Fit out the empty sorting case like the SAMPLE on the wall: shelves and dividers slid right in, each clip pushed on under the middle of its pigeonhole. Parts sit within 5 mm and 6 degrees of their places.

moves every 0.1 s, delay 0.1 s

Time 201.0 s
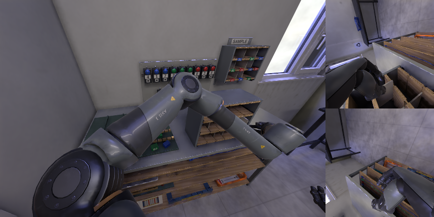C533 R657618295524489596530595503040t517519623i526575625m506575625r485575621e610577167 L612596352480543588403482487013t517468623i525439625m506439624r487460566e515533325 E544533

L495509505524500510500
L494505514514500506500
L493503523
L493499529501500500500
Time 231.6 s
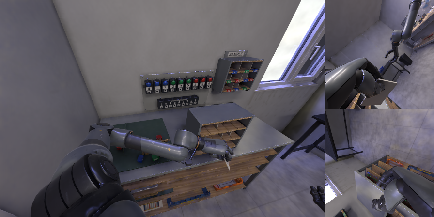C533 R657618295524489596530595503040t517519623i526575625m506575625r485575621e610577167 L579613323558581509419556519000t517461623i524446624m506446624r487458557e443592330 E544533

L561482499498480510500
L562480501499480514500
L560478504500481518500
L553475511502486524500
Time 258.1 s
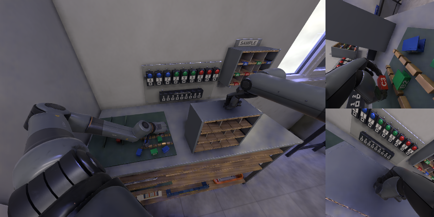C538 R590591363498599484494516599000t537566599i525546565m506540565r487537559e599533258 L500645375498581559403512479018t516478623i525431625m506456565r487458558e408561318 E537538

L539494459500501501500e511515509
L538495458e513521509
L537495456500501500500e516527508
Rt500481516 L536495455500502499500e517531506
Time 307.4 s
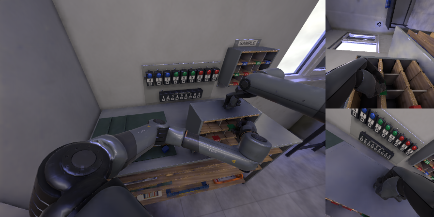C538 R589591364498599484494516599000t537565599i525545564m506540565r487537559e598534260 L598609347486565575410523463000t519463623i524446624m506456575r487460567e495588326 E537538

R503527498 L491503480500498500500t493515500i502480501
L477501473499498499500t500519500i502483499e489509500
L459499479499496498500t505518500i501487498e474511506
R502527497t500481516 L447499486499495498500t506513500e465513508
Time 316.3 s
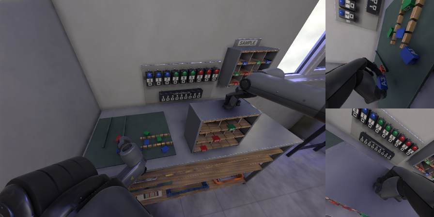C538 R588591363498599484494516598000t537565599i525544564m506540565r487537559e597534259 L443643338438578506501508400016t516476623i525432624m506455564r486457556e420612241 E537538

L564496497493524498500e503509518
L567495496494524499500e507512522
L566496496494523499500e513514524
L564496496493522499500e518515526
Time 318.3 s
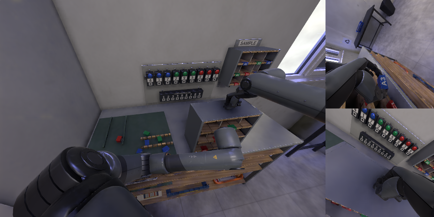C538 R590591363498599484494516599000t537564599i525544564m506540565r487537559e599534258 L585628323490593536401488505017t517477623i525432624m506455564r486457556e486610310 E537538

L563491503498512496500e538456527
L563488505501508495500e538449523
L559485510504502494500e537453512
L543482517509490492500e528472499
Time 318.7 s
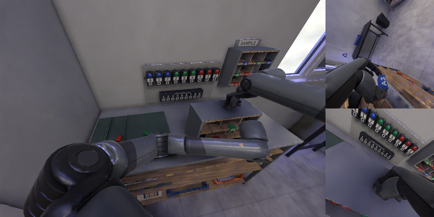C538 R590591363498599484494516598000t537564599i525544564m506540565r487537559e599534258 L608624323499593537402491519017t517477623i525432624m506455564r486457556e499594318 E537538

L525482522514479490500e519489491
Rt499484516 L513482525516473490500e515495489
L507484527516473490500e514496489
L503489531512479492500e509495495
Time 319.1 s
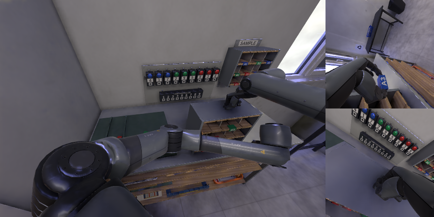C538 R590591363498599484494516598000t537565599i525544564m506540565r487537559e599534258 L620614331497584554400502493017t517477623i525432624m506455564r486457556e510586316 E537538

L500495535507487496500
L499500530503494498500
L499503521
L501503512
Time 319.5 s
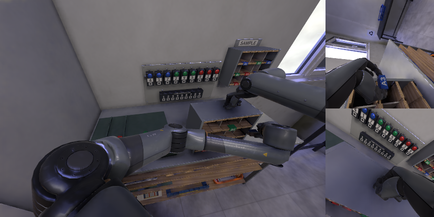C538 R590591363498599484494516599000t537565600i525544564m506540565r487537559e599534258 L620609343491577563405512472017t517477623i525432624m506455564r486457556e512583315 E537538

hold
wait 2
Ri500500501 L502504504
Lt501486497i499512497
Rt500484515 L502504506500499501500
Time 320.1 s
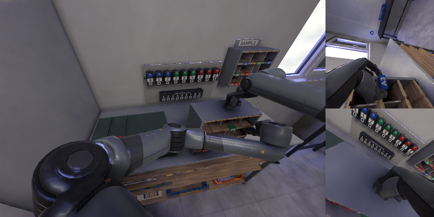C538 R590591363498599484494516599000t537565599i525544564m506540565r487537559e599534258 L619609345491577563405512472017t517477623i525432624m506455564r486457556e512583316 E537538

L501504508
L501504510499498501500
L500505511
L501504510
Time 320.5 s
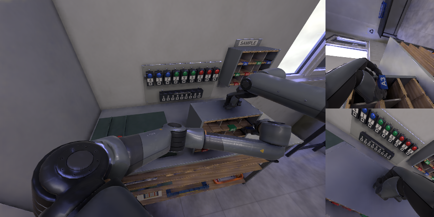C538 R590591363498599484494516599000t537565599i525545564m506540565r487537559e599534258 L618610347489577562405511470016t515476623i525432624m506455564r486457556e512583316 E537538

L501504511
L501503511
L501504511
L501504512
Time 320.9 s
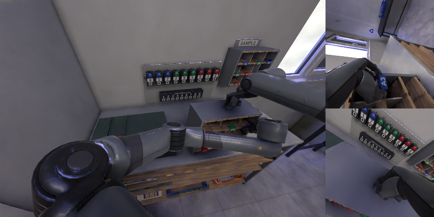C538 R590591363498599484494516599000t537565599i525545564m506540565r487537559e599534258 L618610349489577562405511470016t516476623i525432624m506455564r486457556e511583317 E537538

L501505512500499501500
hold
L501505508
Rt499483516i500500501
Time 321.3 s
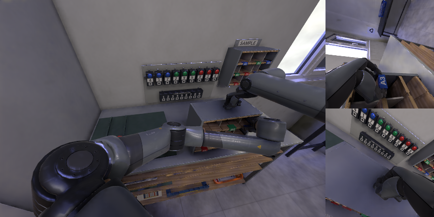C538 R590591363498599484494516599000t537565599i525545564m506540565r487537559e598534259 L618609351489577563405511470014t517475623i525433624m506455564r486457556e511583317 E537538

hold
L502504505
hold
Rt499482516
hold
L502504505
Ri500500501
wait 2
Lt502489497
Lt501495499i500505499
Lt500501500i500500501
Li500499500
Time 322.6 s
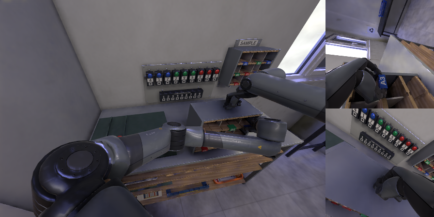C538 R590591363498599484494516599000t537565599i525545564m506540565r487537559e599534258 L618609350489577563405511470015t517475623i525433624m506455564r486457556e511583317 E537538

Lt500501500i500498500
Lt500502500i500498500
L503504504t500503500i500496500
Lt500511500i501489500m500501505r500502504
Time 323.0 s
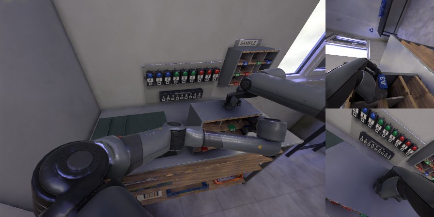C538 R590591363498599484494516599000t537565599i525545564m506540565r487537559e599534258 L618609350488577563405511470018t517477623i526431624m506455564r486457556e511583317 E537538

Rt500482516 Lt500511500i501488500m500502507r500501505
Lt500507500i501492500m500502507r500501505
Lm500500506r500501506
Lm500499504
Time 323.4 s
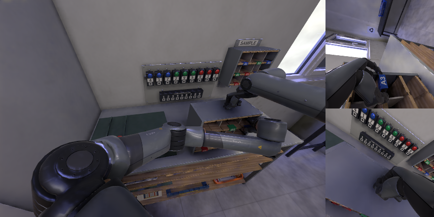C538 R590591363498599484494516599000t537565599i525545564m506540565r487537559e599534258 L618610350488577563405511469032t517487623i527420624m506457570r487458561e511582316 E537538

Li500500501m500499503r500501504
hold
L502504503m500500501
L503505499499500500500r500500501
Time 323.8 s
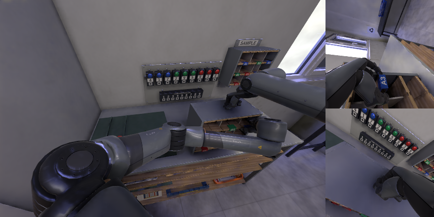C538 R590591363498599484494516599000t537565599i525545564m506540565r487537559e599534258 L618609350488577563405511469033t517487623i527420625m506456574r487460566e512582316 E537538

L504505493
L506504489502499500500
L506504491505497499500
Rt499482515 L507504495508495498500
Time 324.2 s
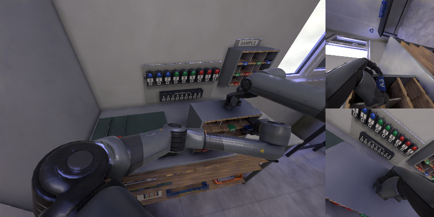C538 R590591363498599484494516599000t537565599i525545564m506540565r487537559e599534258 L619610345488576564406512469033t517487623i527420625m506456575r487460567e513584314 E537538

L507504498511493497500
L507504500511494497500
L506504502508496498500
L504504503504498499500
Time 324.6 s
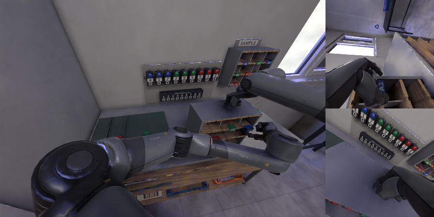C538 R590591363498599484494516598000t537565599i525545564m506540565r487537559e599534258 L620610343486567573409521464033t517487623i527420625m506456575r487460567e516584310 E537538

L503503503501499500500
hold
Li500501500
Rt500483516 L502504504t500495501i499506500
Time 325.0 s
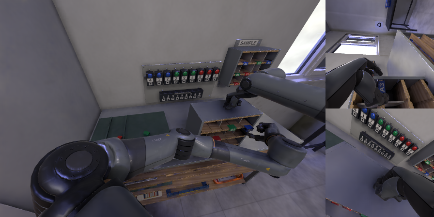C538 R590591363498599484494516598000t536564599i525545564m506540565r487537559e599534258 L621609343485564576410523462033t517487623i527420625m506456575r487460567e517583309 E537538

hold
Ri500499501 Li499506499
Lt500496500i499507500
Lt500496500
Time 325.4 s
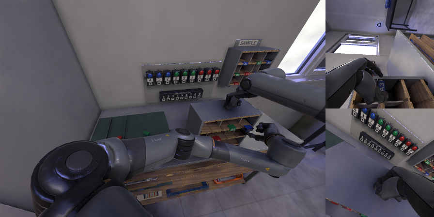C538 R590591363498599484494516598000t537564599i525545564m506540565r487537559e599534258 L620609343485564576410523462025t517483624i526427625m506456575r487460567e517583309 E537538

Lt500495500i499505500
Ri500501500 Lt500495500i499507500
Lt500495500i499507500
Lt500494500i499506500
